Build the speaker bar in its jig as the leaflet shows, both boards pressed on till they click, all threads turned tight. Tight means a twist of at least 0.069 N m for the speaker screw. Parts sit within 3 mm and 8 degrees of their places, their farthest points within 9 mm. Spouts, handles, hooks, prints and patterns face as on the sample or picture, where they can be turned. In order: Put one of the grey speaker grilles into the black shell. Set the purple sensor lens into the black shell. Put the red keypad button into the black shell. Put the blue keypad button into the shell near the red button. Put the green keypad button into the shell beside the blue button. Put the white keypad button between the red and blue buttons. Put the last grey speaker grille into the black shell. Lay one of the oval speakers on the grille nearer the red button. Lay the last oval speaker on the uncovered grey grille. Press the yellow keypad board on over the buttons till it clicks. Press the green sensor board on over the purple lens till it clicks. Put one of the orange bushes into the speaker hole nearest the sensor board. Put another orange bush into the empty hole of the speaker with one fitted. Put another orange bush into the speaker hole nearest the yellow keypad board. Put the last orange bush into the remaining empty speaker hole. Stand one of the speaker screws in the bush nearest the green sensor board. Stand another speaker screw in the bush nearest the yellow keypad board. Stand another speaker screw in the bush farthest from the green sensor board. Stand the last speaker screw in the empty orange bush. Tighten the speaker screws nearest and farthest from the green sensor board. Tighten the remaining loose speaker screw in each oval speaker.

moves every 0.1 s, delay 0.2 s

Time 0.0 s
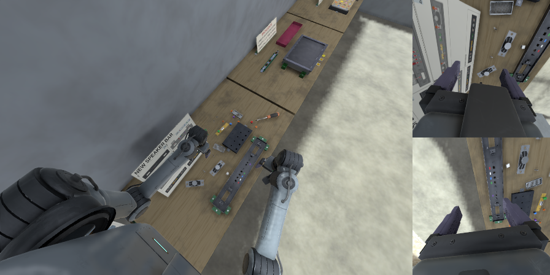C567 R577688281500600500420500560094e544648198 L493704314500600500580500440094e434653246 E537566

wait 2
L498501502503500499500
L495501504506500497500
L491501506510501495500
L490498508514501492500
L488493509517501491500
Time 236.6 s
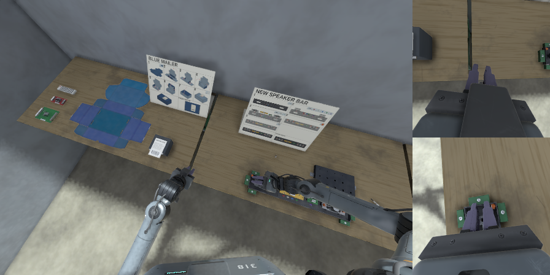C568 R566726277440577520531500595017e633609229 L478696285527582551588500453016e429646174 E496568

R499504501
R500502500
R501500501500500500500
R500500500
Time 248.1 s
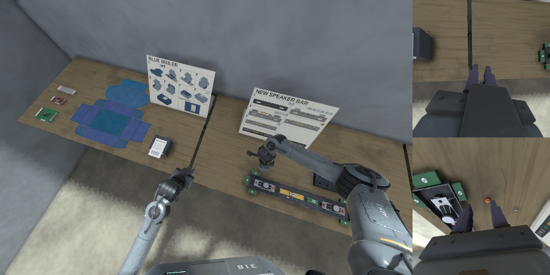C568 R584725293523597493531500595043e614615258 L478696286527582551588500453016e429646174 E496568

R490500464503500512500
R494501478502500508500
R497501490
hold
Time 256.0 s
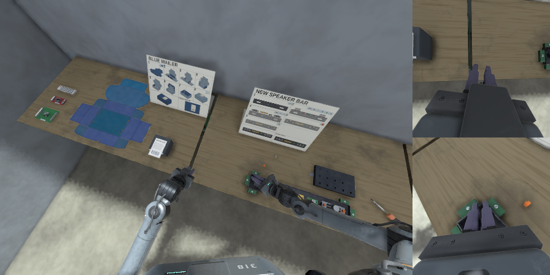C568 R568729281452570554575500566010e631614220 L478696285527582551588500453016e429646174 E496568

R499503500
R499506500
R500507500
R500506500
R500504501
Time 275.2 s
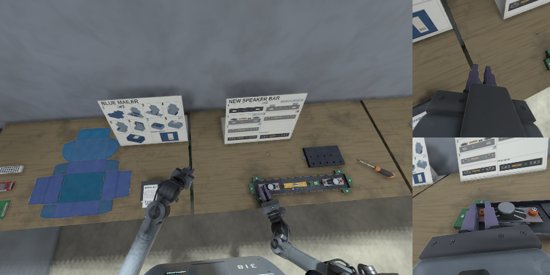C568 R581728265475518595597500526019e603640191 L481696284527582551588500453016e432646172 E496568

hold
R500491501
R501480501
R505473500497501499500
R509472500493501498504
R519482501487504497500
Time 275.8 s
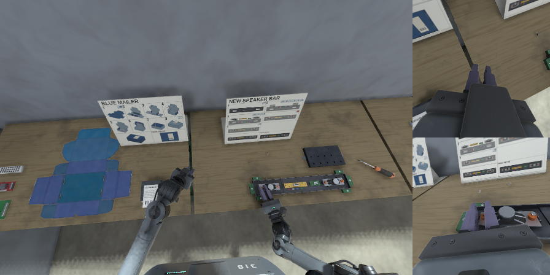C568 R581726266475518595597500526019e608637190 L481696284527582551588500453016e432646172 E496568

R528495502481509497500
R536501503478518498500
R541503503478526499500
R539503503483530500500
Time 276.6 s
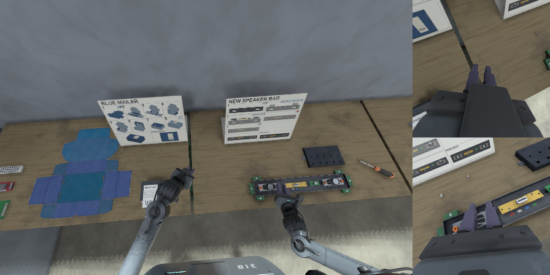C568 R606718267519560578597500476023e631616193 L481696284527582551588500453016e432646172 E496568

hold
hold
hold
B500500501
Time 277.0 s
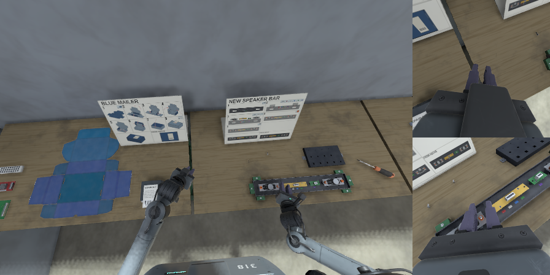C568 R610718267531561573592500461023e629619191 L481696284527582551588500453016e432646172 E496568

B498499508
B496498520
B494496535
B492495547
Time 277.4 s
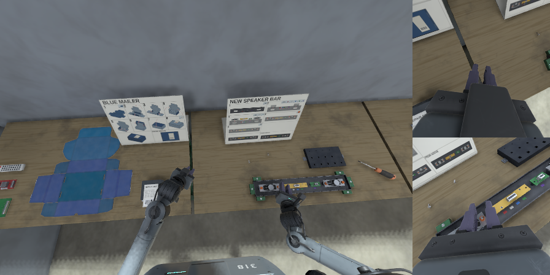C568 R610718268530561573592500462023e629619191 L480696284527582551589500454016e432646172 E496568

B490494558
B489493566
B489493570
B488493572
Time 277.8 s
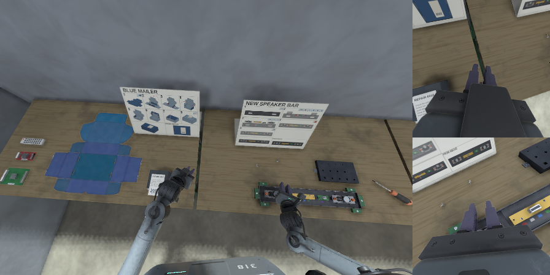C568 R608714274530561573593500463023e628615196 L478692289526582551589500454016e430642179 E496568

B488493570
B489493566
B490494558
R500499501 B492495548
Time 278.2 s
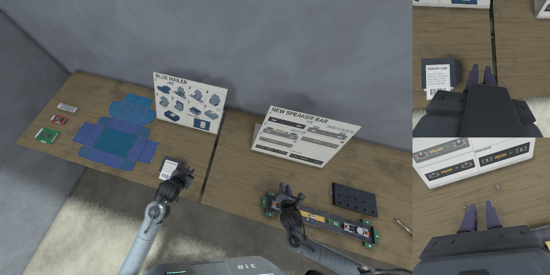C568 R609718270529561574593500463023e630619192 L479696283526582551589500455016e433646172 E496568

B494496535
B497498522
hold
hold
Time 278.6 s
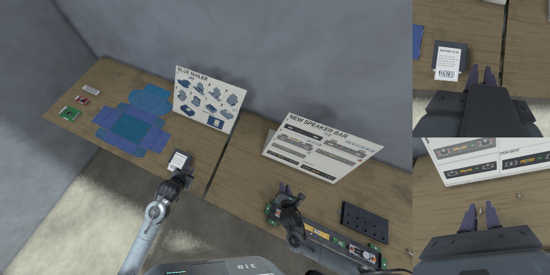C568 R607717269530561573592500462023e627618192 L478695284527582551589500454016e430645173 E496568

hold
hold
hold
R500501500
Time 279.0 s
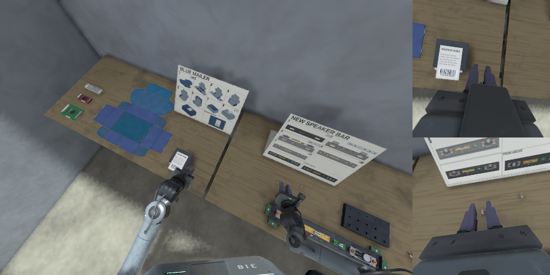C568 R611720270530561573592500462023e631621194 L482698285526582551589500454016e434648173 E496568

R500505500
R500510500
R499514501
R500515501
R500513500
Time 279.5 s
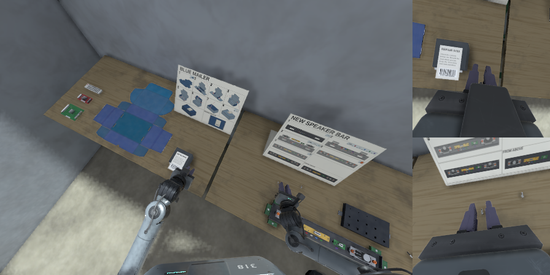C568 R611722270530561573593500462023e630622194 L482698285526582551589500454016e434648173 E496568

R500510499
R500507500499499500500
R500504501
R501502501500500500500
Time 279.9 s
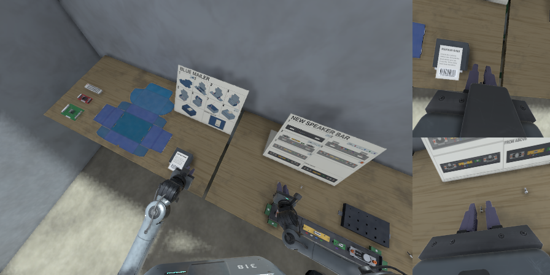C568 R611728270530561573593500462023e627626194 L482698285526582551589500454016e434648173 E496568

R500502499
hold
hold
hold
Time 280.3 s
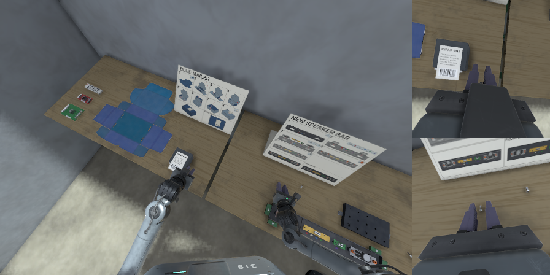C568 R611730270530561573593500463023e626626194 L482698285526582551589500454016e434648173 E496568

R500504506
R500509511
R500509510500501501500
R500508505
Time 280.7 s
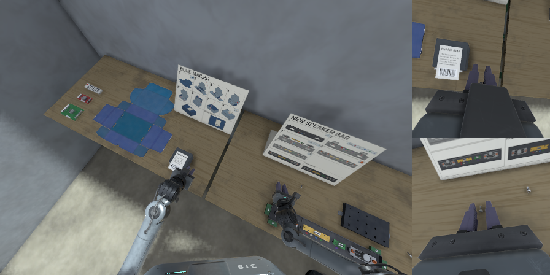C568 R611731271530561573593500463023e626627194 L482698285526582551589500454016e434648173 E496568

R500509501
R500509500
R499507500
R500504500
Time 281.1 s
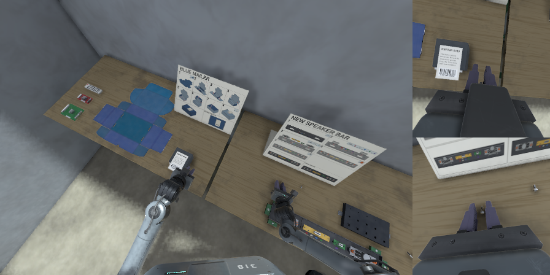C568 R611735273530562573592500462023e623630196 L482698285526582551589500454016e434648173 E496568

hold
R500501500
R500501500500500500477
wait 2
R499501500
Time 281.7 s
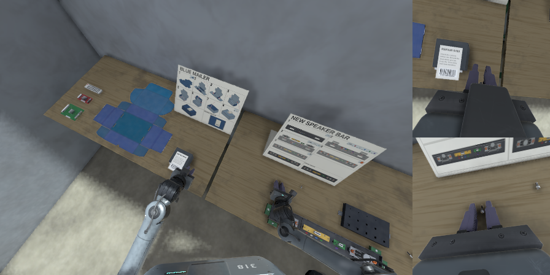C568 R611736274530562573592500462023e622631196 L482698285526582551589500454016e434648173 E496568

hold
hold
hold
hold
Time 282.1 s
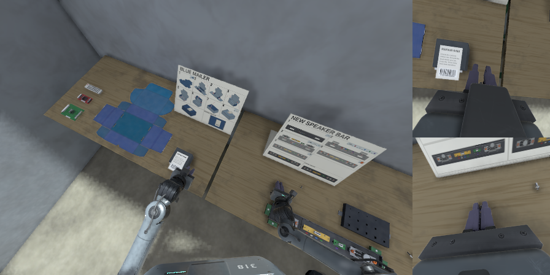C568 R611736274530561573592500462008e622631196 L482698285526582551589500454016e434648173 E496568

R500492500
R500481499499500500500
R501470498498500501500
R500467495495500502500
R498477488488500505500
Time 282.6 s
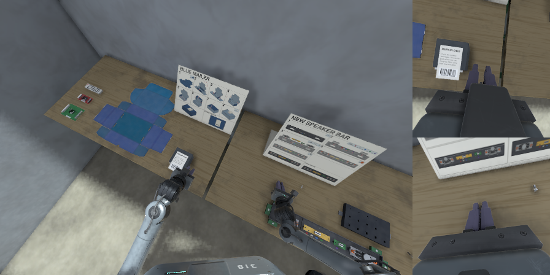C568 R611732273530562572592500462008e624629195 L481698285526582551589500454016e434648173 E496568

R495491481482500508500
R494498477478501510500
R494500474476501511500
R494500474475501511500
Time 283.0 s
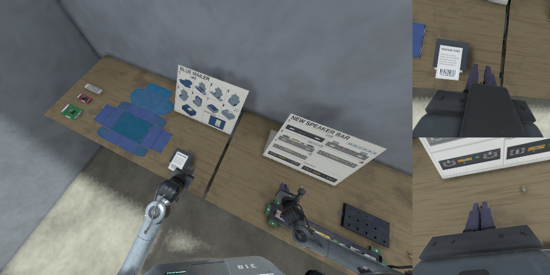C568 R610723268525575561592500462008e637614198 L482698285527582551589500454016e434648173 E496568

R494501473475501511500
R495501473474501512500
R495501472474501512500
R496501472474501512500
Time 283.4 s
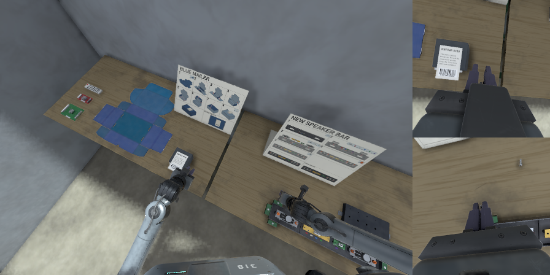C568 R607723257512595530592500460008e645599207 L482698285526582551589500454016e434648173 E496568

R495501472473501512500
R495501472473501512500
R494501473474501512500
R494502476478501510500
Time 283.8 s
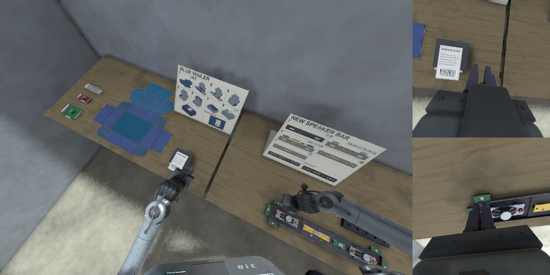C568 R605723245496600492591500460008e645599213 L482698285526582551589500454016e434648173 E496568

R495504482483501508500
R496512490490501505500
R498519496495501502500
R499515498
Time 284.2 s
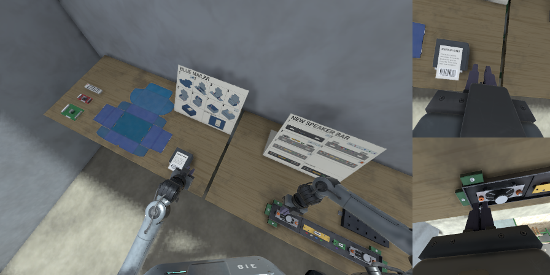C568 R604724234482590461591500458008e641610216 L482698285526582551589500454016e434648173 E496568

hold
hold
hold
hold
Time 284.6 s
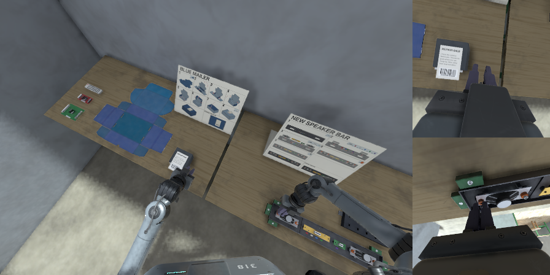C568 R603729233480588457591500458008e637615217 L481698285526582551589500454016e434648173 E496568

R501503501
R502505501
R501503501
hold
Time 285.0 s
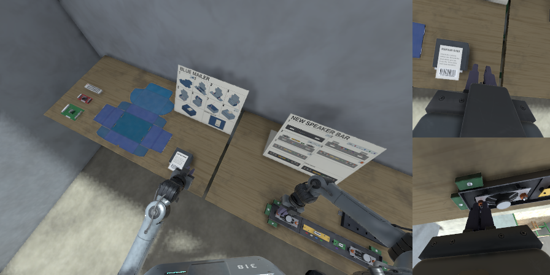C568 R603730233480588457591500458008e637616217 L482698285526582551589500454016e434648173 E496568

hold
R500502500
R500503499
R500503499
R500502500
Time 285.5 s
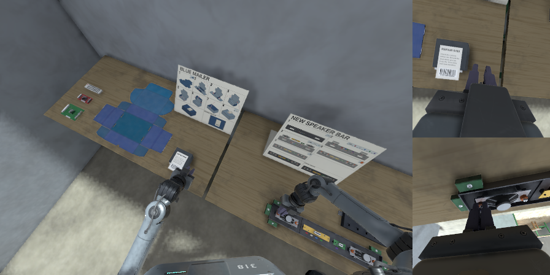C568 R604731234480588457591500458008e637616217 L482698285526582551589500454016e434648173 E496568

hold
hold
hold
R500502499
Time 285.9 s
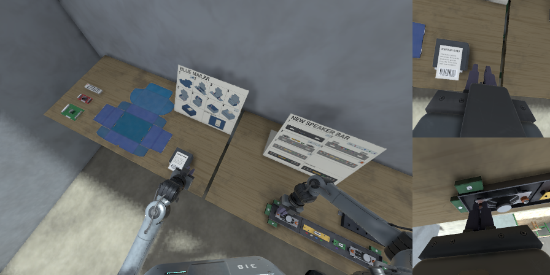C568 R604731234480588457591500458008e636617217 L482698285526582551589500454016e434648173 E496568

R500503499
R500503500
R500503501
R500503500
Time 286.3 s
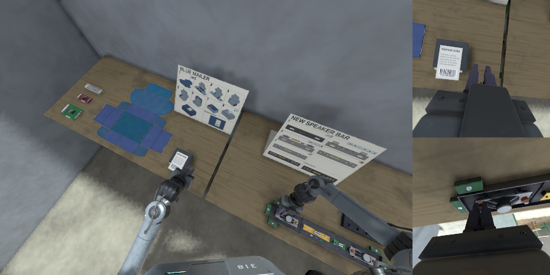C568 R604732233480588457591500458008e636617217 L482698285526582551589500454016e434648173 E496568

R500503500
hold
R500502500
hold
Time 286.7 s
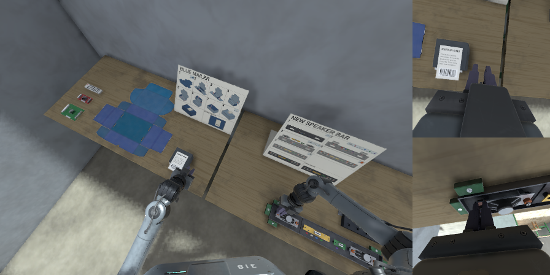C568 R603733233480588457591500458008e635618218 L482698285526582551589500454016e434648173 E496568

hold
R500501500
R500501500501500500510
R500500500501500500506
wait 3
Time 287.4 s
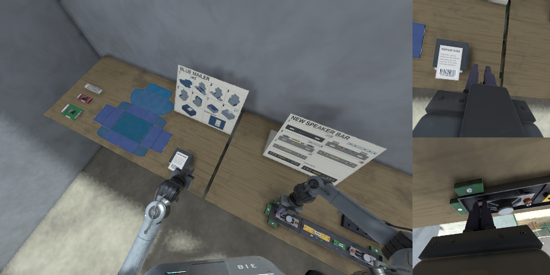C568 R603733233480588457591500458008e635618217 L482698285526582551589500454016e434648173 E496568

hold
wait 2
R500490500
R501479500
R506475503503501498500
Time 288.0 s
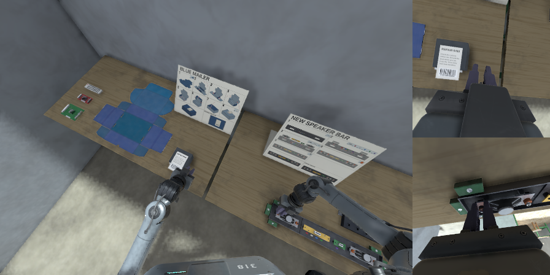C568 R603733233480588457591500458014e636618217 L482698285526582551589500454016e434648173 E496568

R510477507507502496509
R516486512514503493500
R522495518520504490500
R526499520522504488500
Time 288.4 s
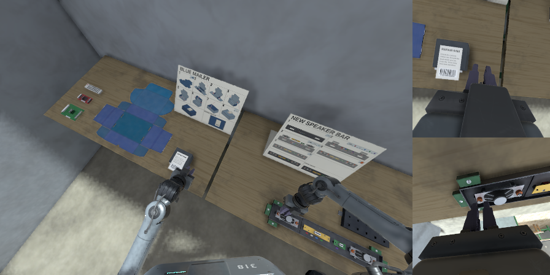C568 R606724235482591462590500456014e642608216 L482698285527582551589500454016e434648173 E496568

R527500522524504487500
R527500523524504487500
R528500521524505486500
R529500522524505485500
